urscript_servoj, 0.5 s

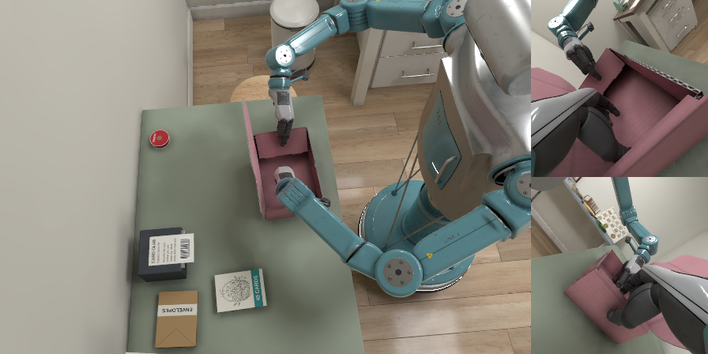R joints 69 42 -65 83 118 -55 -77, 550 -110 58, 18 37 -91, -6 93 37, 13, tips 15 30 124, 15 74 125, 6 44 71. L joints 81 27 -81 81 90 -52 -42, 563 47 17, 16 1 -99, -8 100 -1, 48, tips 13 -3 124, 14 -88 125, 6 -44 73. Torso joints 245. Base. Camera 603 563 1143, 0 -45 -89, -100 8 -4
servoj([1.2089, 0.7274, -1.1289, 1.4454, 2.0650, -0.9513, -1.3443]) # right
rq_move(219) # right
set_thumb([0.015, 0.030, 0.124]) # right
set_index([0.015, 0.074, 0.125]) # right
set_middle([0.006, 0.044, 0.071]) # right
servoj([1.4073, 0.4799, -1.4093, 1.4116, 1.5623, -0.9101, -0.7346]) # left
rq_move(127) # left
set_thumb([0.013, -0.003, 0.124]) # left
set_index([0.014, -0.088, 0.125]) # left
set_middle([0.006, -0.044, 0.073]) # left
set_torso([0.245])
set_base([0.000, 0.000, 0.0000])

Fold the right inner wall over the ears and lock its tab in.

servoj([1.1755, 0.7029, -1.1141, 1.4133, 2.0860, -0.9431, -1.3878]) # right
rq_move(254) # right
set_thumb([0.016, 0.036, 0.123]) # right
set_index([0.016, 0.070, 0.124]) # right
set_middle([0.006, 0.044, 0.072]) # right
servoj([1.3823, 0.4741, -1.4119, 1.3810, 1.5766, -0.9029, -0.7748]) # left
rq_move(122) # left
set_thumb([0.015, -0.002, 0.124]) # left
set_index([0.015, -0.091, 0.125]) # left
set_torso([0.244])
